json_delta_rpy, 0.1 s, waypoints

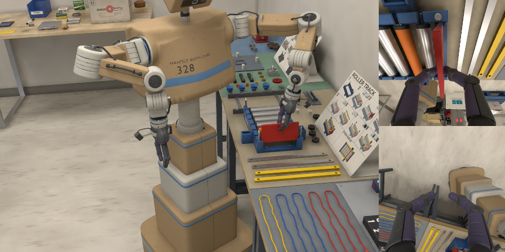R 342 -327 185, 0 0 -100, -98 18 0, 27, tips 0 -22 146, 0 21 147. L 343 235 114, -15 -18 -97, 87 -50 -4, 3, tips 0 9 145, 0 -11 146. Base. Camera 1387 -852 995, -74 45 -50, 55 83 -5

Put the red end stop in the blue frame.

{"right": {"position": {"x": 0.7, "y": 0.4, "z": -0.2}, "rotation": {"roll": -0.2, "pitch": -0.1, "yaw": -0.4}, "thumb": {"thumb_x": 0.0, "thumb_y": -0.2, "thumb_z": 0.4}}, "left": {"position": {"x": 0.0, "y": 0.0, "z": -20.0}, "rotation": {"roll": -0.2, "pitch": 0.1, "yaw": 0.0}, "grip": 0.00, "thumb": {"thumb_x": 0.0, "thumb_y": -22.2, "thumb_z": -13.0}, "index": {"index_x": 0.0, "index_y": 35.1, "index_z": -22.3}}, "base": {"forward": 0.0, "left": -0.1, "turn_left": 0.0}}
